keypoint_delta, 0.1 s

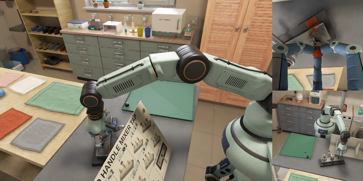R -184 621 502, -4 100 2, -83 -3 -56, 15, tips 0 -16 131, 13 8 131, -13 8 131. Base. Camera 738, -3 59 81, 100 5 0

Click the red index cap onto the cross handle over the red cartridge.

R499516500506499503499500498t500525478i469482462m531481462
